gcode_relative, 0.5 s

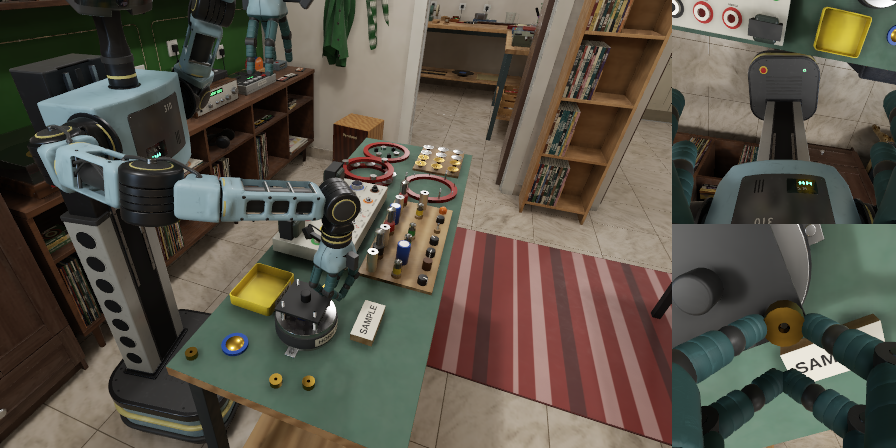R 600 -218 105, 0 0 -100, 53 85 0, 17, tips 19 -17 130, 19 17 131, -19 4 126, -19 -6 126. L 412 0 510, 0 0 -100, 0 -100 0, 112, tips 19 66 131, 19 -66 131, -19 -66 131, -19 66 131. Base. Camera 702 -811 680, -14 82 -56, 98 19 3

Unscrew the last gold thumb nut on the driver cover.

T1 G91 G1 X-0.4 Y19.0 Z-0.1 A0.2 B-0.1 C61.0 S2.8
T1 M100 (thumb) 0.0 -5.9 2.9
T1 M100 (index) 0.0 7.1 6.1
T1 M100 (middle) 0.0 7.4 4.6
T1 M100 (ring) 0.0 -6.9 4.6
T2 G91 G1 X-0.2 Y-0.3 Z0.1
